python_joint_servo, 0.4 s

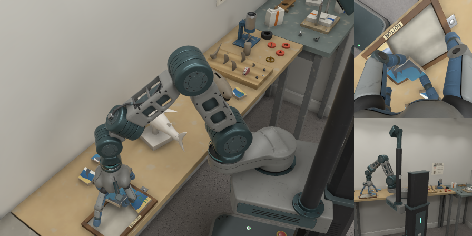R joints -32 2 19 118 3 41 40, 509 253 48, 5 -1 -100, 98 -21 5, 51, tips 0 -34 157, 97 0 156, 0 36 157, -97 0 156. Torso joints 586. Base. Camera 126 918 1058, 20 -71 -67, -97 -26 -1
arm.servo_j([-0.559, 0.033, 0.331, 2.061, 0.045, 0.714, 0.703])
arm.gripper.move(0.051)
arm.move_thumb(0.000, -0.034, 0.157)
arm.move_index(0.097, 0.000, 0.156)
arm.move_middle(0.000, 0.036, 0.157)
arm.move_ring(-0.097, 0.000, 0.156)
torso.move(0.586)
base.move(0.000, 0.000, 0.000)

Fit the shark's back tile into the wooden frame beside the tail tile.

arm.servo_j([-0.570, 0.030, 0.343, 2.054, 0.057, 0.711, 0.717])
arm.gripper.move(0.036)
arm.move_thumb(0.000, -0.025, 0.154)
arm.move_index(0.098, 0.000, 0.156)
arm.move_middle(0.000, 0.021, 0.152)
arm.move_ring(-0.098, 0.000, 0.155)
